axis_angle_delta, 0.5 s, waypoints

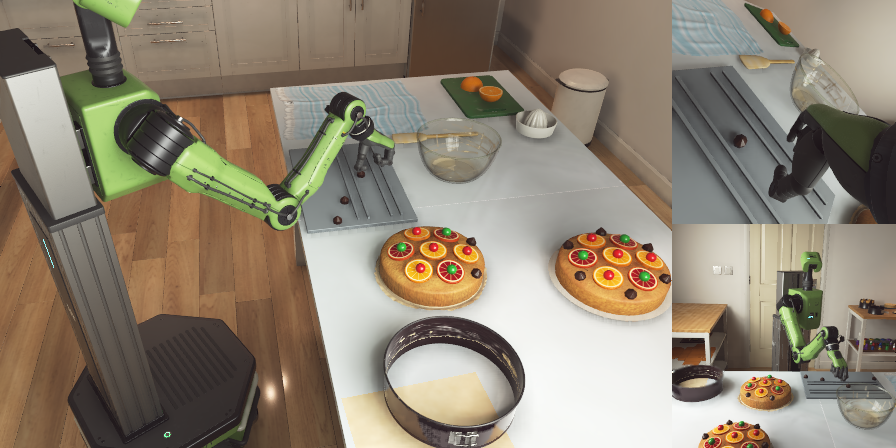R 609 -200 65, -8 -2 -100, 99 -12 -8, 26, tips 17 18 106, 16 75 108, 7 44 74, -10 40 66. Base. Camera -296 -1197 907, 49 63 -61, 79 -62 0

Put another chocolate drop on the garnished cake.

position: 1.2 6.7 -2.4; rotation: 0.14 -0.04 0.99 11.1; gripper: 2.6; thumb: -0.1 0.1 0.0; index: 0.0 0.0 0.0; middle: 0.0 0.0 0.0; ring: 0.0 0.0 0.0
base: 0.0 0.0 0.0
